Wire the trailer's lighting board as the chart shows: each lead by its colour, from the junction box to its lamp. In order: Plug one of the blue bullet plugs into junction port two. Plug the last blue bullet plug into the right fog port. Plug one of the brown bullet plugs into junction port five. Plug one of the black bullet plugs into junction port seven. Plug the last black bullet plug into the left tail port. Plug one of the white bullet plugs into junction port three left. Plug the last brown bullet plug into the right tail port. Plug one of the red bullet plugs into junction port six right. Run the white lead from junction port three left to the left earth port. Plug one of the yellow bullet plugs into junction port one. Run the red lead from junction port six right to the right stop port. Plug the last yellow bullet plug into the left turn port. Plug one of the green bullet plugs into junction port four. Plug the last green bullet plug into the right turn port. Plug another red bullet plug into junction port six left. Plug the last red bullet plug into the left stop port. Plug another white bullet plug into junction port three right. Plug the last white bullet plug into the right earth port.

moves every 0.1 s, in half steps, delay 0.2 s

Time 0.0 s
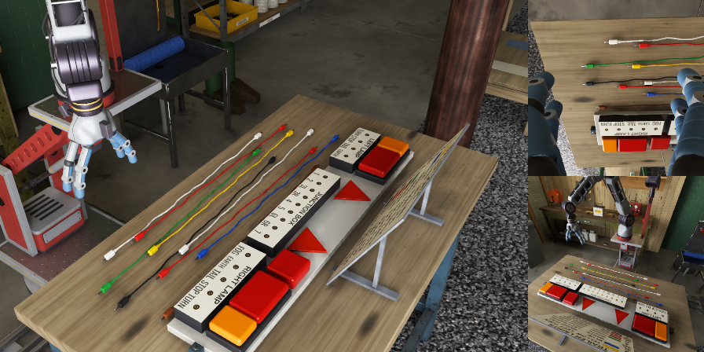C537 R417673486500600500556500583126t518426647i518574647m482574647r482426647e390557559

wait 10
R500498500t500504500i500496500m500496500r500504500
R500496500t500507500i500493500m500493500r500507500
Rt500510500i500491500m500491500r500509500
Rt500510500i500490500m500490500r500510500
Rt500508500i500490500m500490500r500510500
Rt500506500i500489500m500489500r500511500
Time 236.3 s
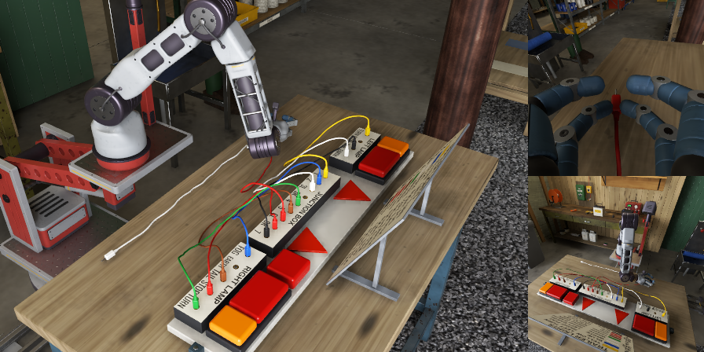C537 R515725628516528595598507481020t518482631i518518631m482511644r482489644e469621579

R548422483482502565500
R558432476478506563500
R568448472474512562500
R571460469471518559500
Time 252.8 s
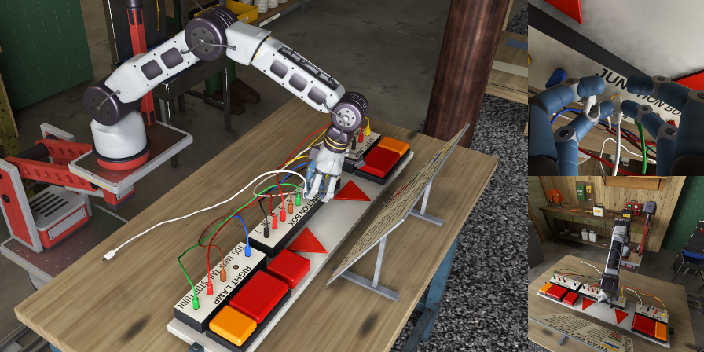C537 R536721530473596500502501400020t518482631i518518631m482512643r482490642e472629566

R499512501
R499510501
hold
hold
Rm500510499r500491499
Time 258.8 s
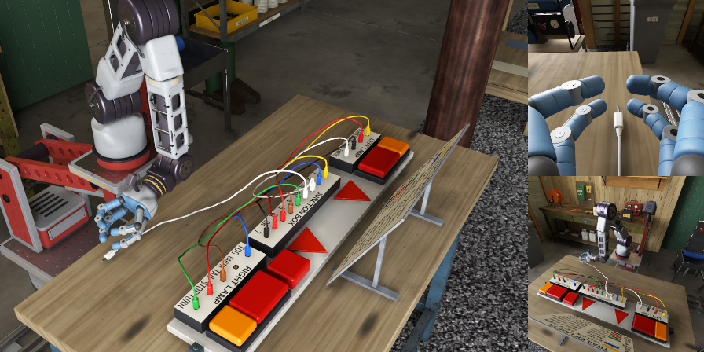C537 R412724489447527420417500555019t518482631i518518631m482520646r482481647e439614547

R500520500
R500510500
R500504500
hold
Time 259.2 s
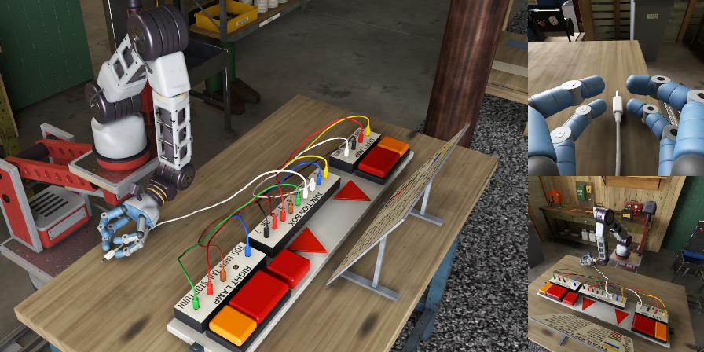C537 R413731490447526420417500555019t518482631i518518631m482520646r482481647e444620542

hold
Rm500485497r500517495
Rm500480492r500520492
Rm500481491r500519491
Rm500481491r500519490
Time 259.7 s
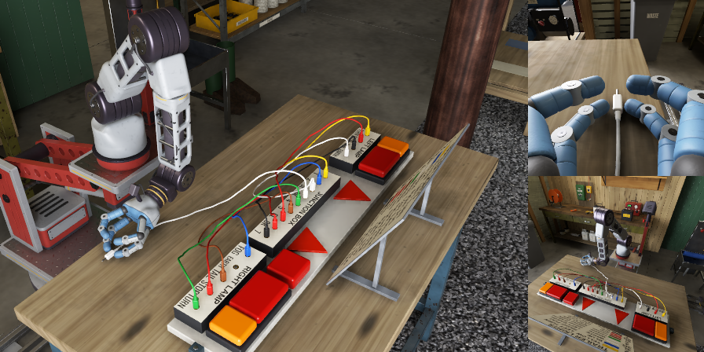C537 R413731490447527420417500555019t518482631i518518631m482514645r482488645e444620542

Rm500481490
hold
hold
hold
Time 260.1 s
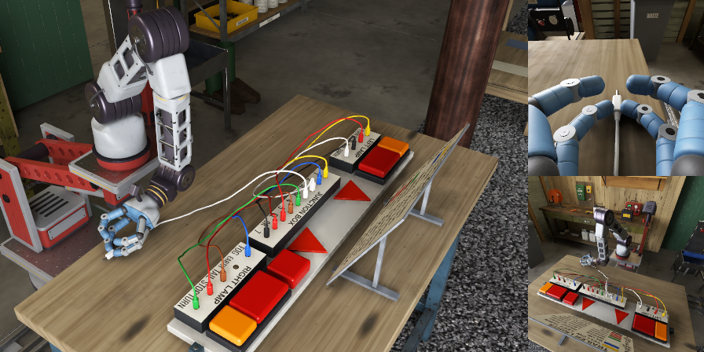C537 R413731490447527420417500555020t518482631i518518631m482512644r482490644e444620542

hold
R509486494499500493500
R516470487497498483500
R521456482502494467500
R523452478507490456500
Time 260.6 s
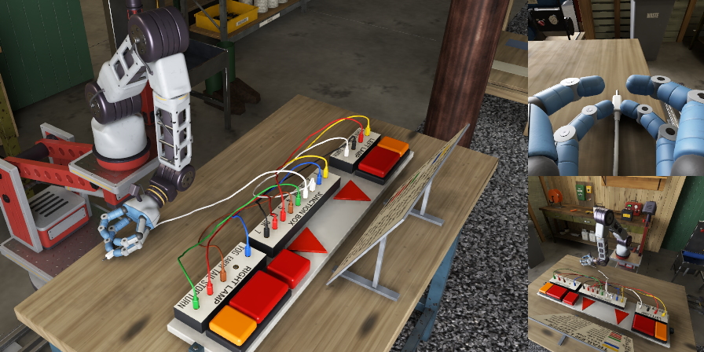C537 R413730489447527420417501555020t518482631i518518631m482512644r482490644e443619543

R527440471510486448500
R536436465513480442500
R548430461517474444500
R563430455520468449500
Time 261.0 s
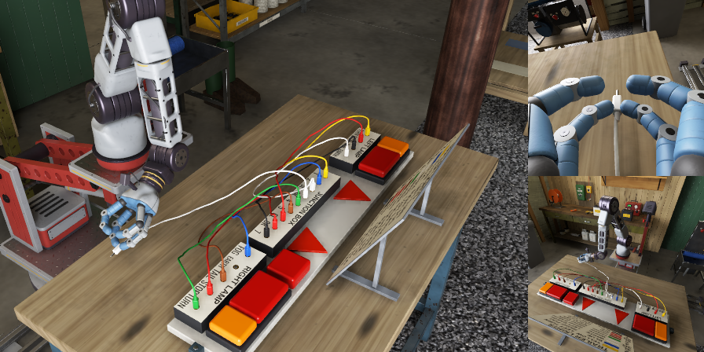C537 R419721485462543418417523551020t518482631i518518631m482512644r482490644e428603556

R578434451526460458500
R590440448531454466500
R599450447534448478500
R604458446534444486500
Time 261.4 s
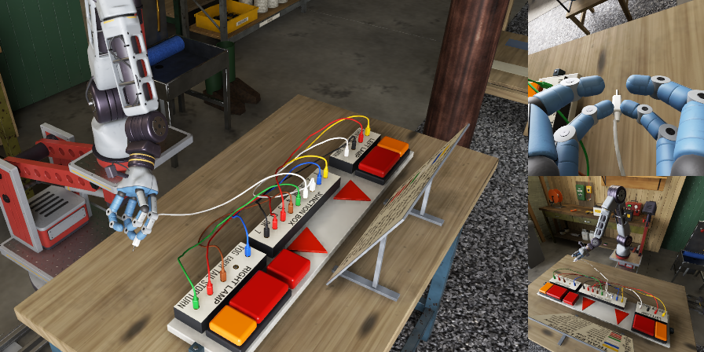C537 R432708476498562422420546538020t518482631i518518631m482512644r482490644e409592573

R608466447534442492500
R612468449534438495500
R616472450533436502500
R616480453531438509500
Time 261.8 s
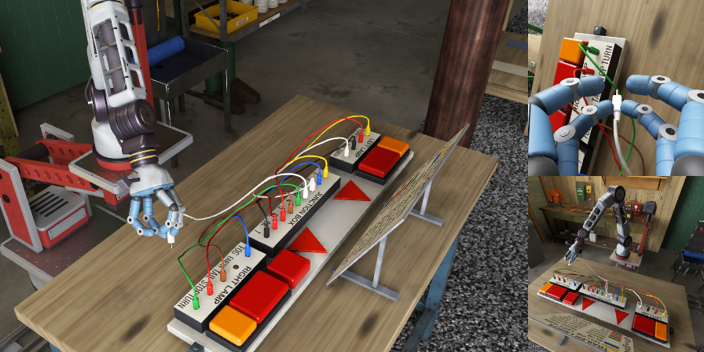C537 R453699467531577444414548519020t518482631i518518631m482512644r482490644e407592570

R615486457528440517500
R612490463525442523500
R605496470521448527500
R601502474515456530500
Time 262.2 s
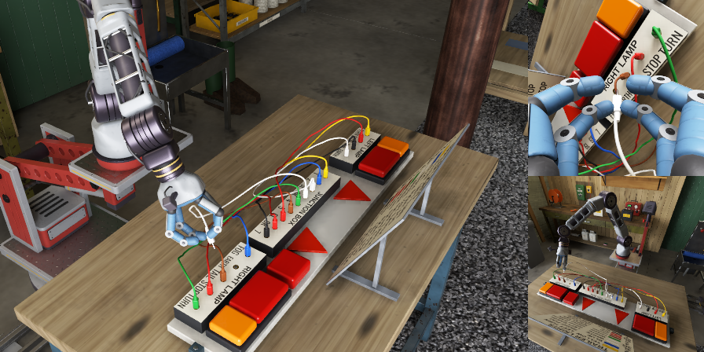C537 R477695458542588479409541490020t518482631i518518631m482512644r482490644e416602551

R584514485514462534500
R548542506521468544500
R511562523526476547500
R481564530527486541500
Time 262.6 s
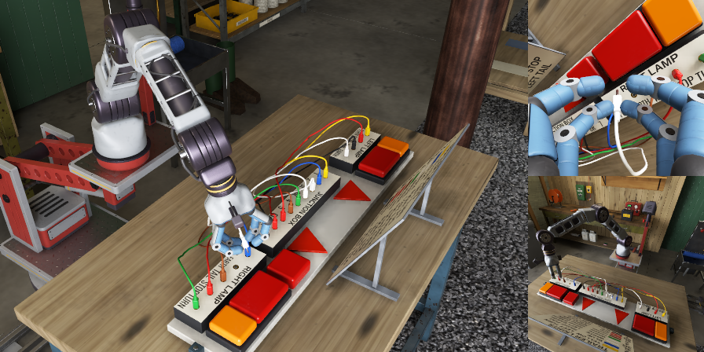C537 R496695454524597502410523464020t518482631i518518631m482512644r482490644e434621534

R469550528521494530500
R469536522514498517500
R479524515508500509500
hold
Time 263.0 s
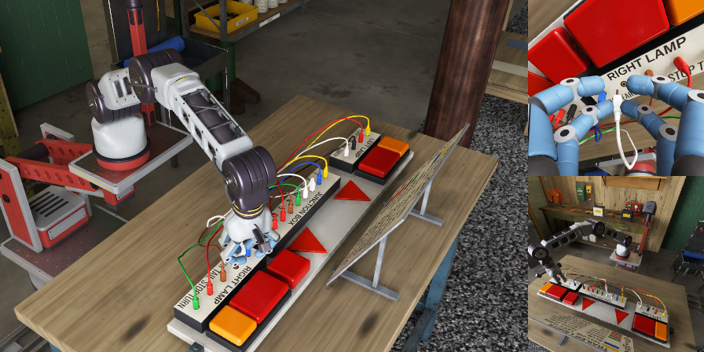C537 R494707460495598520411504456020t518482631i518518631m482512644r482490644e445638526

R497502503
hold
hold
hold
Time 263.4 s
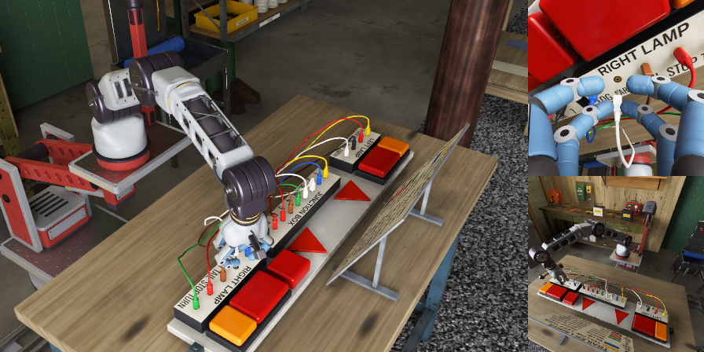C537 R491710462491597523410503456020t518482631i518518631m482512644r482490644e444639525

R500514500503500503500
R501528499504500504500
R503534500504500504500
R500528500
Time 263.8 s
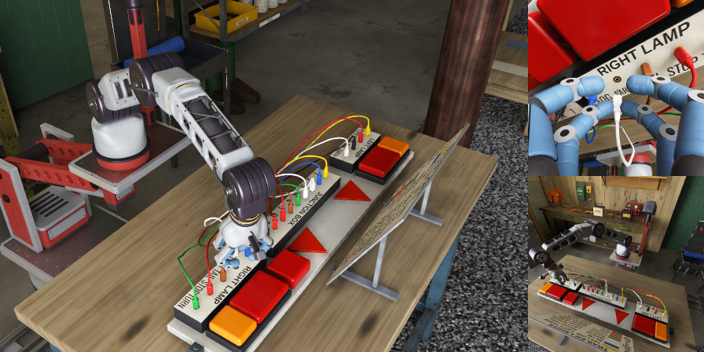C537 R491712462490596525410502456020t518482631i518518631m482512644r482490644e445639525

R500526500
R499526499
R500530500
R497534500
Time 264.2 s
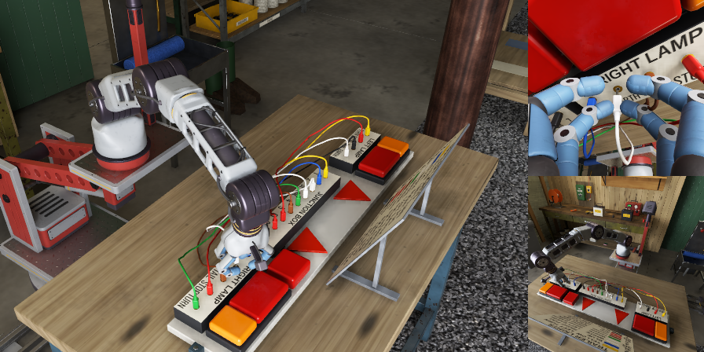C537 R491717462489596526410501456020t518482631i518518631m482512643r482490644e446642524

R499536501
R497536503
R499532501
R499530501
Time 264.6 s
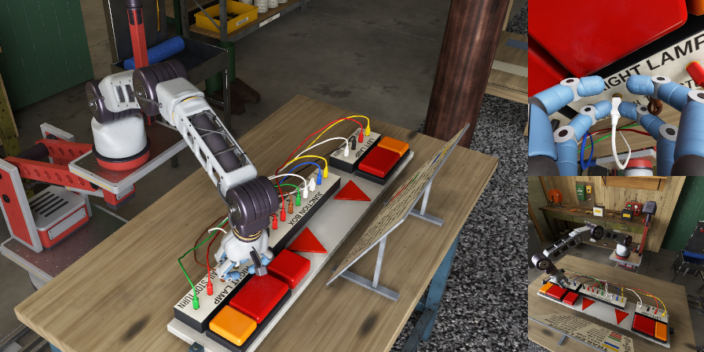C537 R491720462489596525410501456020t518482631i518518631m482509640r482488644e446643523

R499522501
R501504501
R500504500
hold
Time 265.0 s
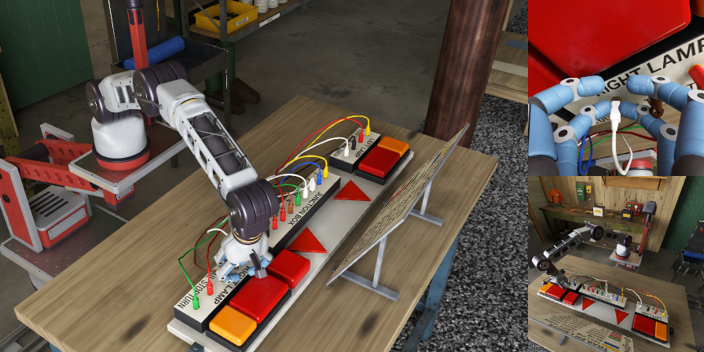C537 R491722462488596526410501456020t518482631i518518631m482510641r482488644e446644523

hold
Rm500487495r500516493
Rm500510499r500491500
Rm500509498r500490499
Rm500509498r500491498
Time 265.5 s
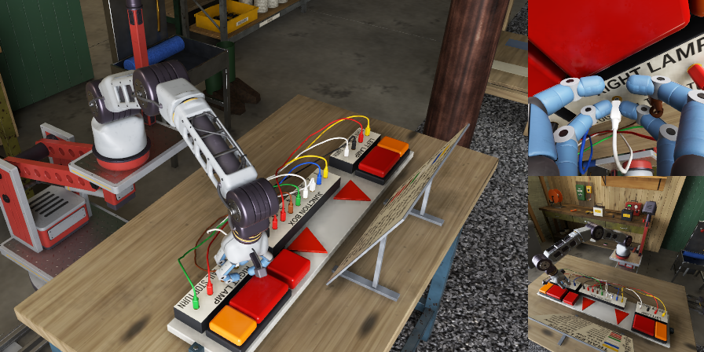C537 R491721462488596525410501456020t518482631i518518631m482510642r482488644e446643523

Rm500510498r500496500
R499504499m500513501r500502501
Rm500515504
Rm500504504r500504501
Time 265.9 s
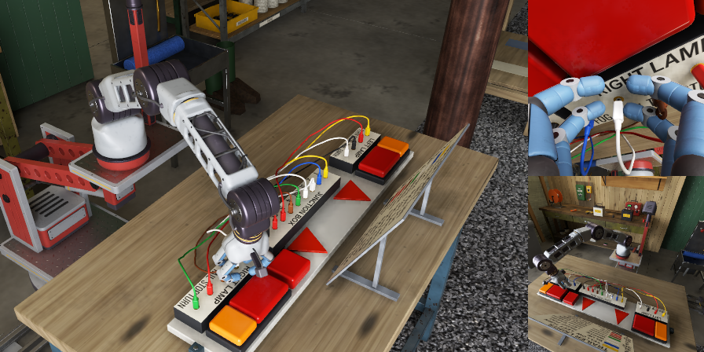C537 R491722463488596525410501456020t518482631i518518631m482516637r482479643e446643523

Rm500495503r500503502
Rm500492503
Rm500495503
Rm500499503
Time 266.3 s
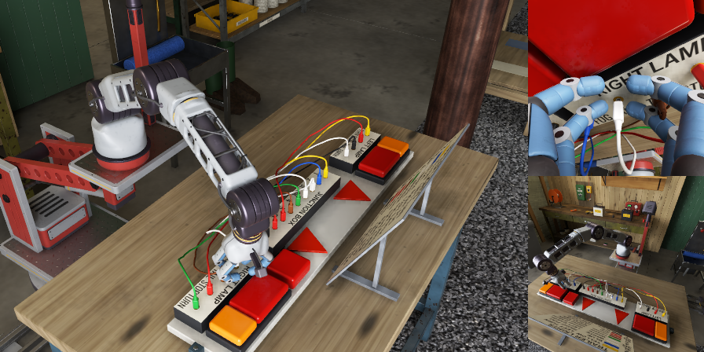C537 R491722463489596525410501456020t518482631i518518631m482517641r482483645e446643524

R499504499501500499500m500501504
R499502499m500500503
R501486496m500502503
R504470493
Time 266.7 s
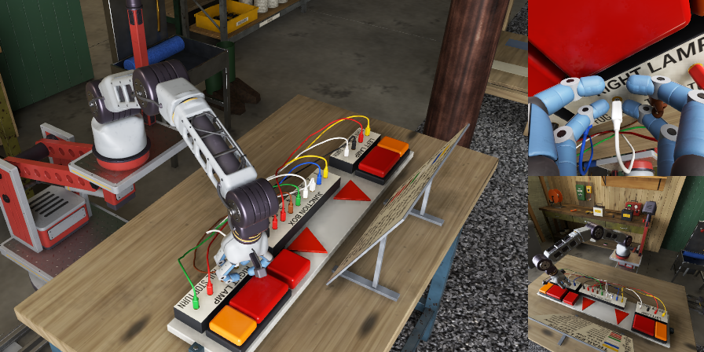C537 R491722462489596525410501457019t518482631i518518631m482514645r482484646e446643523

R501470496m500502500
R499478501
R497488503r500500501
hold
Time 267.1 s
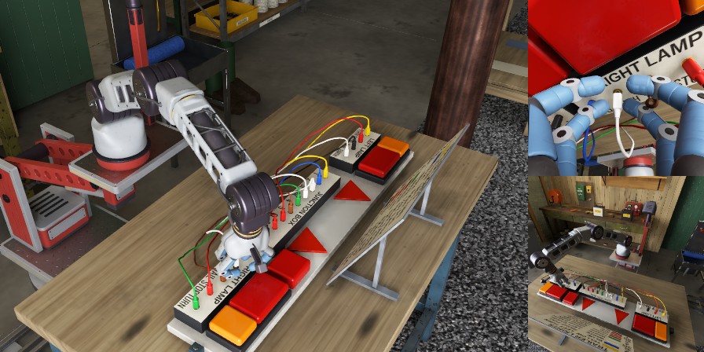C537 R491717462489596526410501456019t518482631i518518631m482515647r482484646e446643523

hold
hold
Rm500481491r500519492
Rr500520491
Rm500481490r500519490
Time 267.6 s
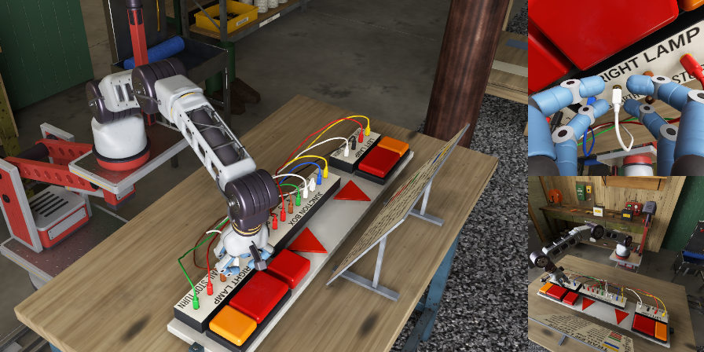C537 R491716462489596526410502456019t518482631i518518631m482515646r482484647e446642524

Rm500482490r500518490
hold
hold
hold
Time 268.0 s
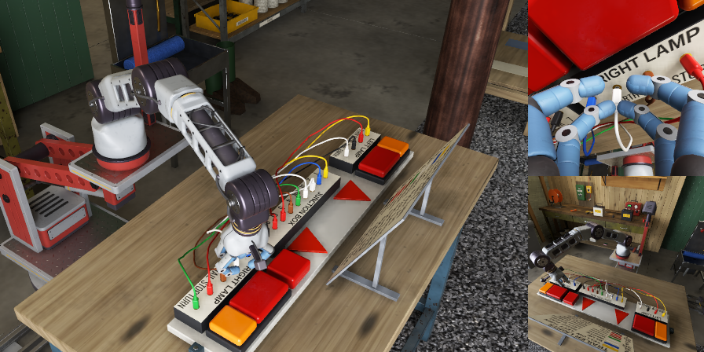C537 R491716462489596526410502456020t518482631i518518631m482508643r482492644e446642524

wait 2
R501508501
R501516501
R500526503
R497536503
R497536503
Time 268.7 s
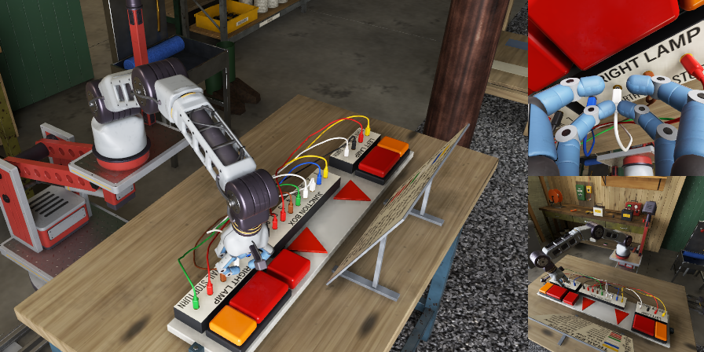C537 R491716462489596526410502456020t518482631i518518631m482508643r482491644e446643524

R500526503
R500512503
R501500501
R501498501
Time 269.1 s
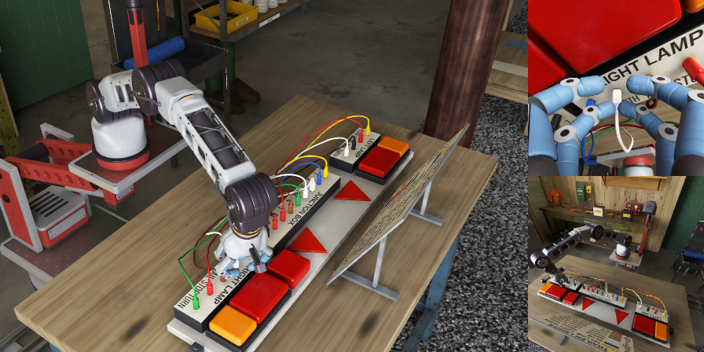C537 R491718462489596526410502456020t518482631i518518631m482509642r482492642e446643523

hold
hold
Rm500510498r500489500
Rm500509498r500491498
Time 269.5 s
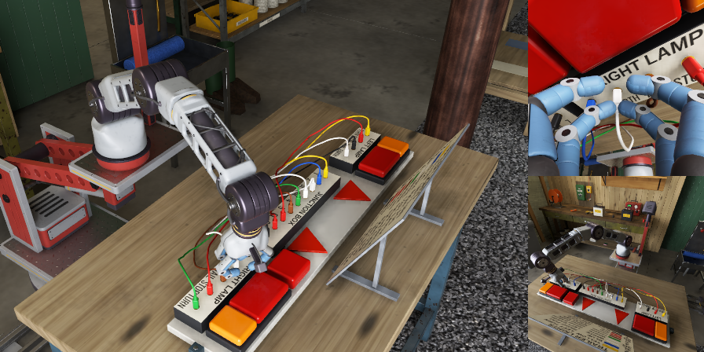C537 R491717462489596526410502456020t518482631i518518631m482510643r482492643e446643523

Rm500509498r500491498
Rm500510502r500489502
Rm500504504r500494504
Rm500500504r500498504
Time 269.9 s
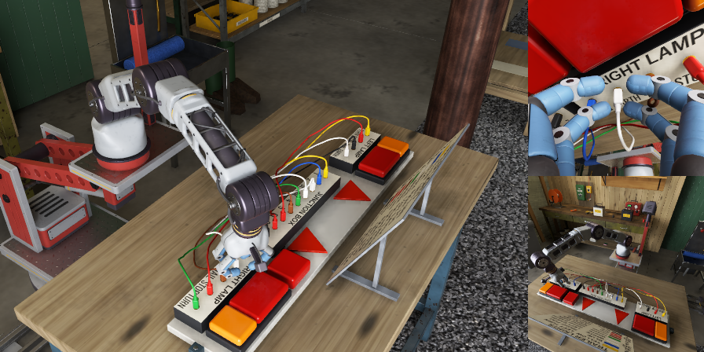C537 R491717462489596526410502456020t518482631i518518631m482517641r482485641e446643524

Rm500498503r500501503
Rm500498502
hold
hold
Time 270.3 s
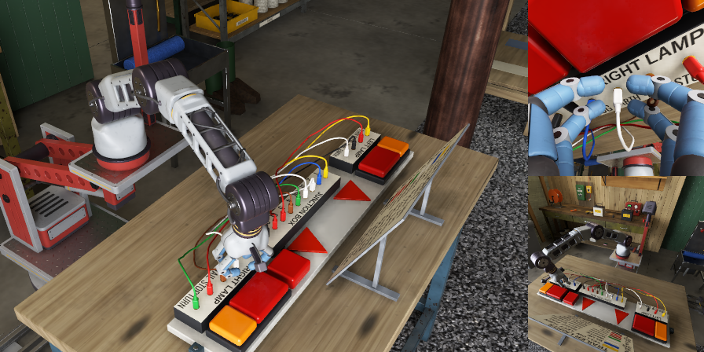C537 R491717462489596526410502456020t518482631i518518631m482520645r482480646e446643524

R500474500
R499448501
R494420503
R491408506
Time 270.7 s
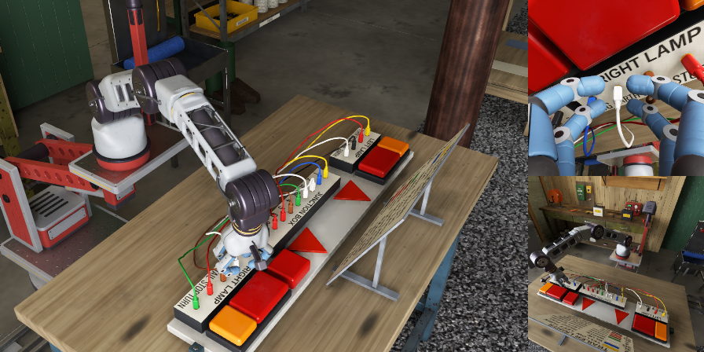C537 R491714462489596526410502456019t518482631i518518631m482520646r482480646e446642524

R484400510
R480408514
R484440510
hold
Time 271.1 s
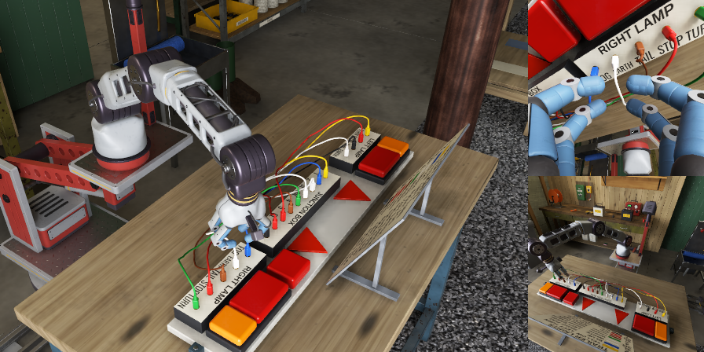C537 R488695464489596525410502456019t518482631i518518631m482519646r482480646e444637526

hold
hold
R486464511t500490500i500510500m500505492r500496492
R469428522t500486500i500514500m500512484r500488484
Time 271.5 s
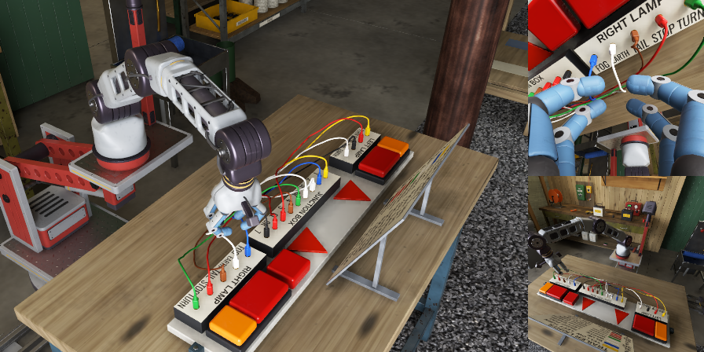C537 R487690465489596526410502456019t518482631i518518631m482519646r482480646e442634527

R453408532t500485504i500515504m500516490r500485490
R452424534t500487509i500514509m500516501r500484501
R454438531t500490511i500512512m500514510r500486510
R464458524t500491510i500511511m500512511r500488511
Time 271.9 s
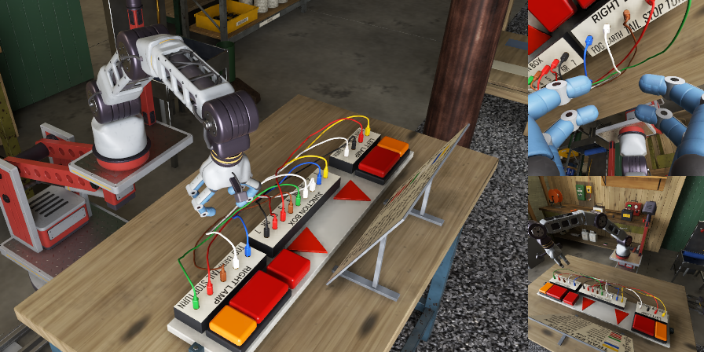C537 R480677469489596526410502456049t518467634i518532633m482531634r482469634e438626532

R479480513t500491506i500510507m500511507r500489507
Rt500490503i500510503m500510503r500490503
Rt500489501i500510501m500510501r500490501
Rt500488500i500511500m500511500r500489500
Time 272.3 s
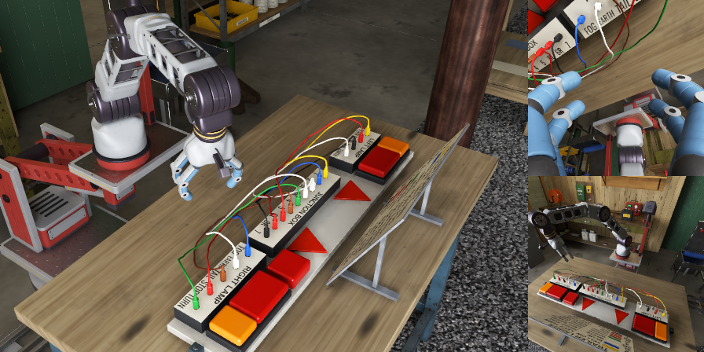C537 R474669473489596525410502456077t518454646i518547646m482547646r482453646e432617538

Rt500488500i500511500m500511500r500489500
Rt500488500i500512500m500511500r500488500
Rt500489500i500511500m500511500r500489500
Rt500489500i500511500m500511500r500489500
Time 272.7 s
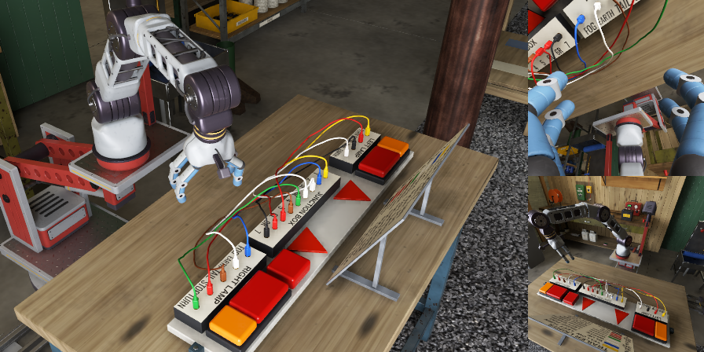C537 R474670473489596526410502456105t518439646i518560647m482561647r482440647e432617538

Rm500508500
Ri500504500r500496500
hold
hold
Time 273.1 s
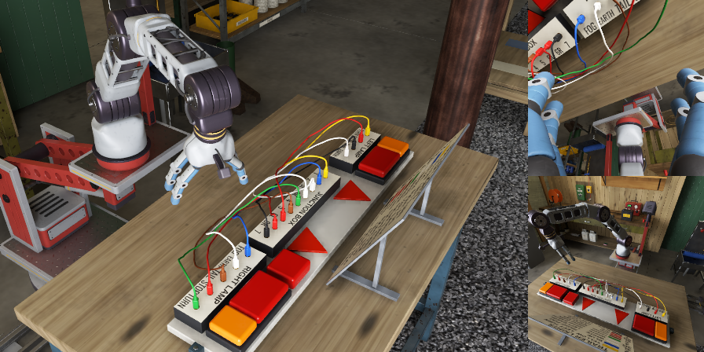C537 R474670473489596526410502456126t518426646i518573646m482574646r482427647e432617538

hold
hold
hold
hold
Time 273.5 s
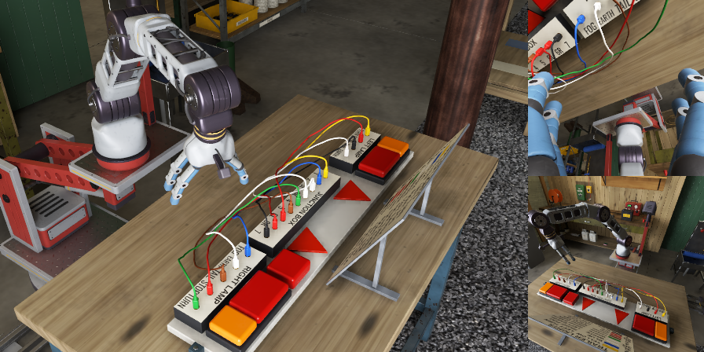C537 R474670473489596526410502456126t518426646i518574646m482574646r482426647e432617538

hold
hold
hold
